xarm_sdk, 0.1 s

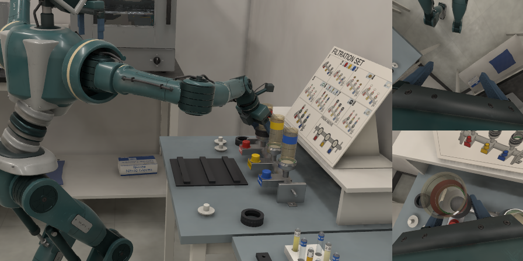R 543 -462 870, 61 -10 -79, -16 -99 0, 58. L 309 184 1120, 0 0 -100, 0 100 0, 110. Base. Camera -724 -1324 1391, 69 64 -33, 69 -72 5
right.set_servo_cartesian([543.2, -461.9, 869.8, -179.9, -37.8, -9.3])
right.set_gripper_position(447)
left.set_servo_cartesian([308.6, 184.4, 1119.7, 180.0, 0.0, 180.0])
left.set_gripper_position(850)
base.move(0.0, 0.0, 0.0)

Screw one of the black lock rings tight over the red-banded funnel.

right.set_servo_cartesian([543.0, -461.6, 869.8, -179.9, -37.8, -18.9])
right.set_gripper_position(412)
left.set_servo_cartesian([308.4, 184.6, 1119.7, 180.0, 0.0, 180.0])
base.move(-0.2, 0.1, 0.0)
